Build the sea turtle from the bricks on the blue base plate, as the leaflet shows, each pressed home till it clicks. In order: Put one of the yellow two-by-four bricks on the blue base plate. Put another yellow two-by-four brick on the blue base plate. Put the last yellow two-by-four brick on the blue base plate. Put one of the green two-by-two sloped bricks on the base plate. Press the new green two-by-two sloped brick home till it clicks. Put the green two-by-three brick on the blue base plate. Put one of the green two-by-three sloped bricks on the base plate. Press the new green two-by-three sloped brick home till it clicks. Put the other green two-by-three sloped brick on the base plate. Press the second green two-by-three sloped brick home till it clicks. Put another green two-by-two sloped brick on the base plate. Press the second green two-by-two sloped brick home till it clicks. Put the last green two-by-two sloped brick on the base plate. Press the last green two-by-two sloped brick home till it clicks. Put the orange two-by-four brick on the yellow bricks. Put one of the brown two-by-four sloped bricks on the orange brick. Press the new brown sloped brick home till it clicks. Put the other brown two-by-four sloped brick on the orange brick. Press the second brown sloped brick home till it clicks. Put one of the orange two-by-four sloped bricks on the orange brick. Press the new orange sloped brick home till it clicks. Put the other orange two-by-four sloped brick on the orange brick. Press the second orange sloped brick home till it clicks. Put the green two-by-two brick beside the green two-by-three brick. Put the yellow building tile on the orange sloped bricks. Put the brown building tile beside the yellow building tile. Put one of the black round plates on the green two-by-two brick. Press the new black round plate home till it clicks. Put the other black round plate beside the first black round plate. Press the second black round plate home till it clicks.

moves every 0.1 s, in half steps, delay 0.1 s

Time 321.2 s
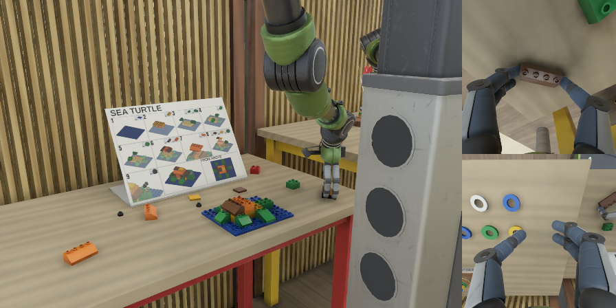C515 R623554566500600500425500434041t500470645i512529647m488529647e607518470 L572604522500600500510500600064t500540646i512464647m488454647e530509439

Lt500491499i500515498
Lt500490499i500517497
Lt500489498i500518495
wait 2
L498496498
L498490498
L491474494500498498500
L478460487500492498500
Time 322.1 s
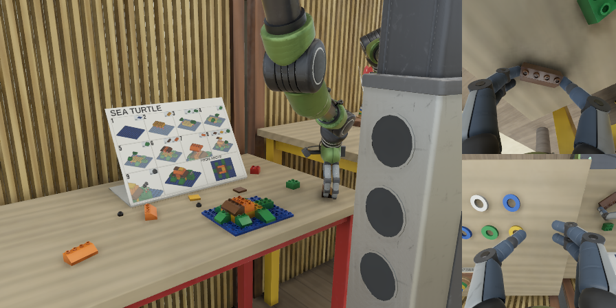C515 R623554566500600500425500434041t500470645i512529647m488529647e607518470 L572603522500600500510500600063t500540645i512466647m488454647e530509438

L445450470500480500500
L411452450500466500500
L382462433500452500500
L367474424500442500500
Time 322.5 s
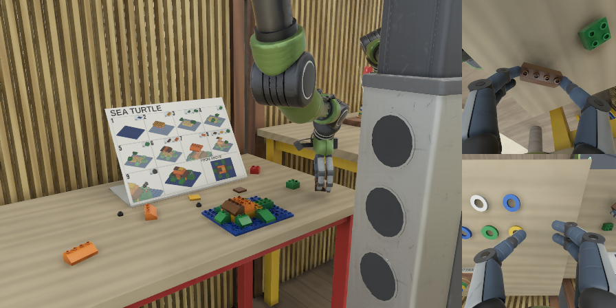C515 R623554566500600500425500434041t500470645i512529647m488529647e607518470 L562596517501600500498500600063t500540645i512466647m488454647e523514429

L361482422500438502500
L361486422500436502500
L361486422500434502500
L363488423500436502500
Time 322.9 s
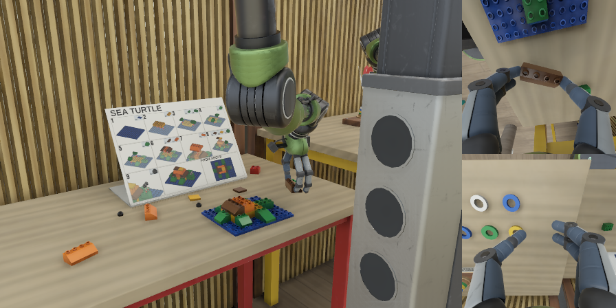C515 R622554566500600500425500434041t500470645i512529647m488529647e607518470 L540593505501600500464500593063t500540645i512466647m488454647e512520413

L371488427500442502500
L382490433500452502500
L405492446500464502500
L431494460500476502500
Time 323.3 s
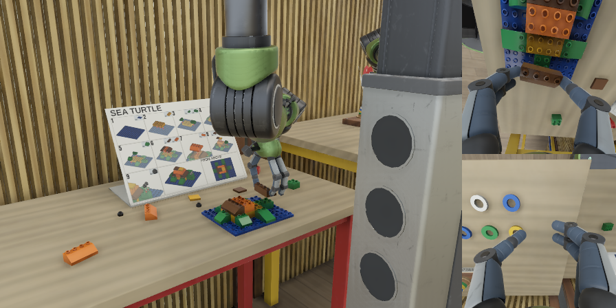C515 R622554566500600500425500434041t500470645i512529647m488529647e607518470 L520591494501600500437501577063t500540645i512466647m488454647e506522400

L460496477
hold
L495498495500498500500
L498498498
